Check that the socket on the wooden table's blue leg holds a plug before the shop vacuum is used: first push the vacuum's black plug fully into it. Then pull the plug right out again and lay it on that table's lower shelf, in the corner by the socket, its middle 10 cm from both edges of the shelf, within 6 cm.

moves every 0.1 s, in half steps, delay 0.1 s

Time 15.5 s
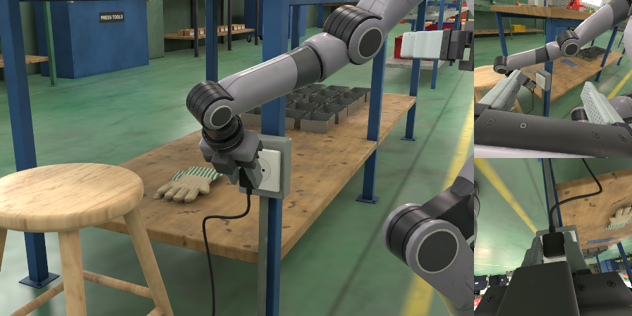C517 R505584487527577558409500542035e550517487 L562516412465508593593510534094e648537360

hold
hold
hold
R502500507495500502500
R504496517492498505500
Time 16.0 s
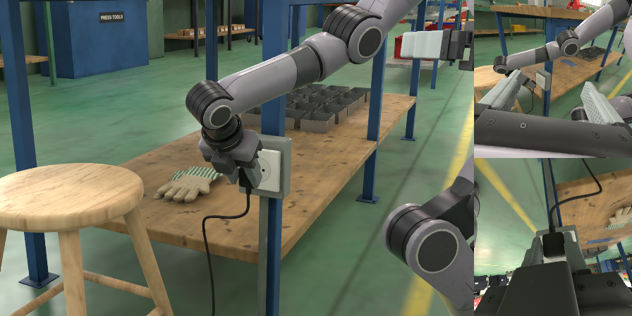C517 R505584487527577558409500542035e550516487 L562516412465508593593510534094e648537360

R507496522
R507498515497500501500
hold
hold
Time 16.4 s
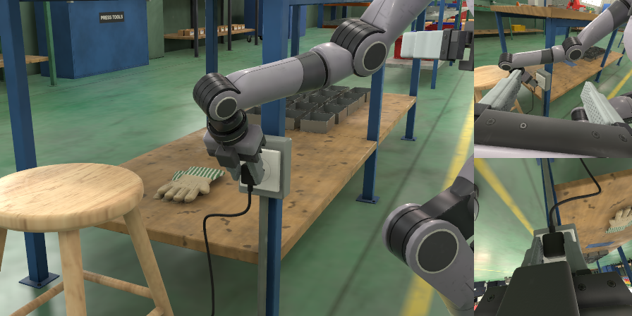C517 R506584491525580554409500542035e554523494 L562516412465508593593510534094e648537360

R500498500
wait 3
R501502503
R502504505
R502504507
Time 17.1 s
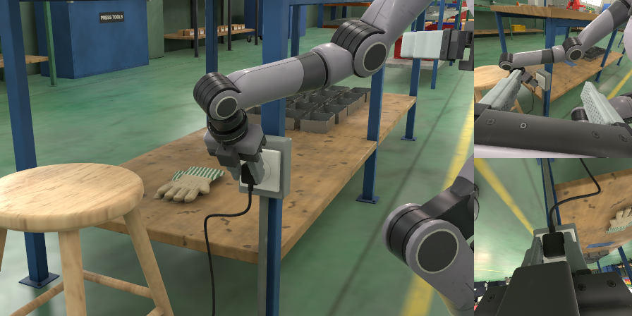C517 R506584491525580554409500542035e555523494 L562516412465508593593510534094e648537360

R502502507
R504500508
R504500508
R504500508
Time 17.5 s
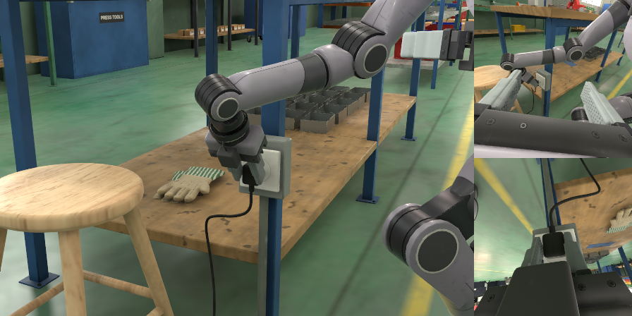C517 R507584492525580554409500542035e555524495 L562516412465508593593510534094e648537360

R503500510
R504500512
R505502515503502499500
R506502517
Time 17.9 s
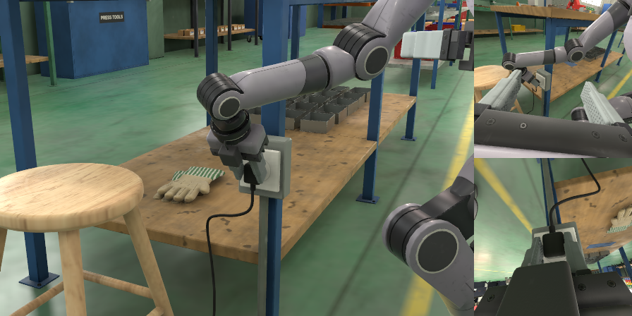C517 R508584494525580554409500542035e556525497 L562516412465508593593510534094e648537360

R506504519
R506504517
R506504517503500499500
R507504522
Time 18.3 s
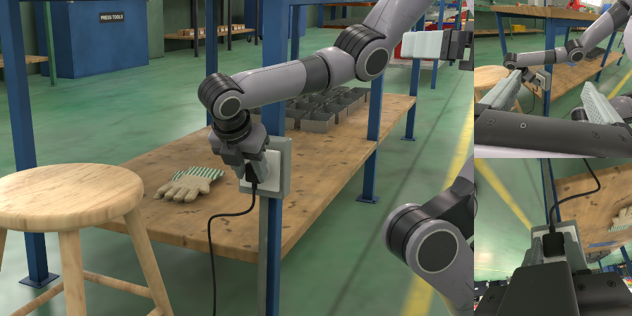C517 R508584495526580554410500543035e557526498 L562516412465508593593510534094e648537360

R509504527505502498500
R510506529
R511506534
R512508537510502497500
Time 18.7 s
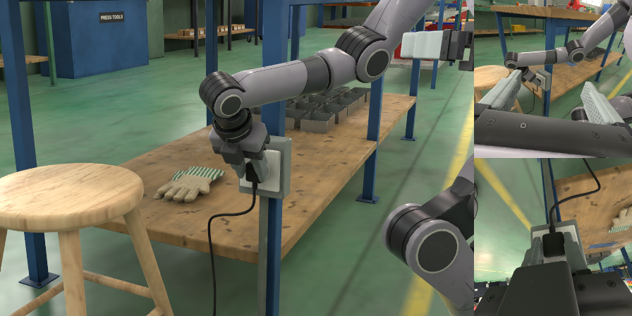C517 R508584496525581553410500543035e557526499 L562516412465508593593510534094e648537360

R511508534
hold
hold
R500500500503500499500
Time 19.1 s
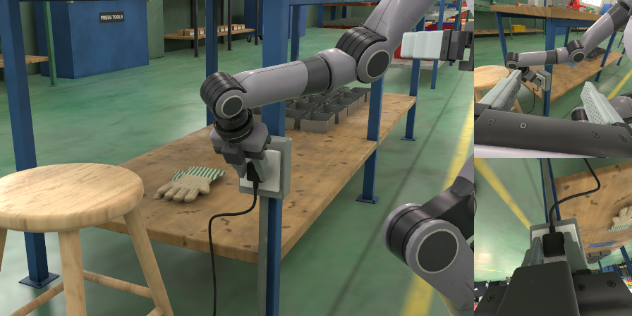C517 R509584497525580554410500543035e558527500 L562516412465508593593510534094e648537360

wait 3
L500500500
hold
R502500501504502500521
hold
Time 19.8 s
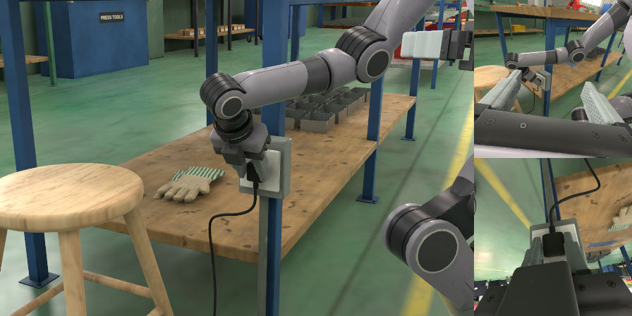C517 R509584497526580554409500543035e558526499 L562516412465508593593510534094e648537360

hold
hold
hold
hold
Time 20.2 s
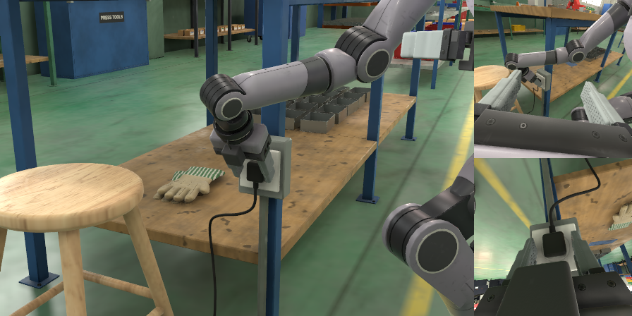C517 R509584497526579555410500543056e557526499 L562516412465508593593510534094e648537360

hold
hold
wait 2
R499502502498498499500
R499504502493498502500
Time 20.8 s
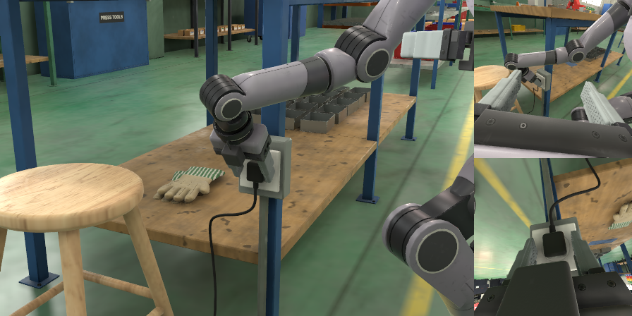C517 R509584497526579556410500543056e557526499 L562516412465508593593510534094e648537360

R499506502491498501460
R500504500496498500460
R500502500497498501460
hold
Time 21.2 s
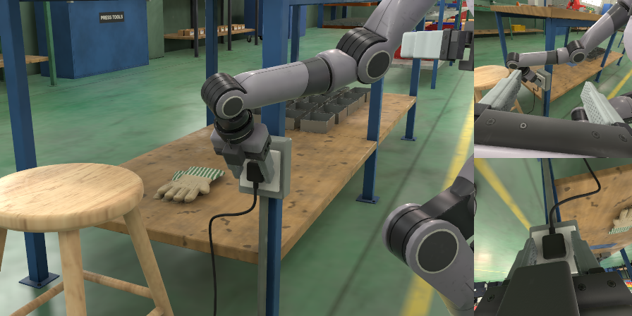C517 R509585497525581553409501542056e558527500 L562516412465508593593510534094e648537360

R500500500500500500500
R501500498500500500490
R499500497500500500490
R498500493500500500490
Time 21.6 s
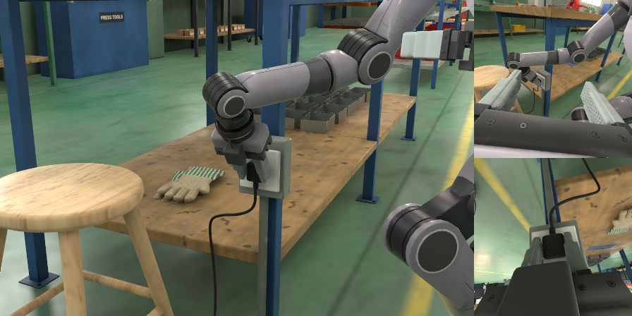C517 R509585497524582552409501541035e559528501 L562516412465508593593510534094e648537360

R496498488
R494498483497498501500
R493496478495498502500
R491496473
